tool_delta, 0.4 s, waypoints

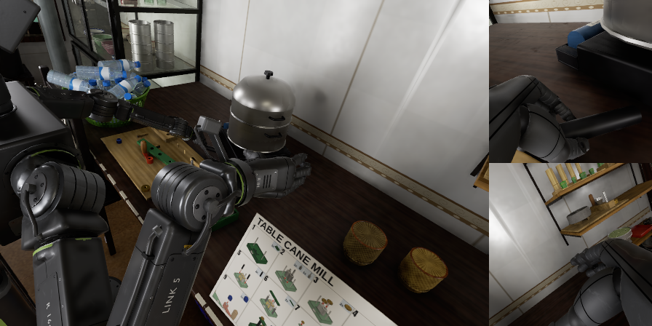R 91 257 376, 17 33 93, 98 -10 -14, 81, tips 13 -10 103, 18 89 104, 3 90 105, -11 90 102, -24 88 86. L -90 711 1052, 53 85 -1, -4 1 -100, 9, tips 13 -23 104, 13 -53 105, 6 -37 54, -8 -34 48, -18 -34 44. Base. Camera 752, 8 59 80, 99 -14 0

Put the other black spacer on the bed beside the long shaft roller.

R500500500500500500500t500500500 L532535455507492529491t501489497i502511496m500499500r500499499l500499500 B500500500
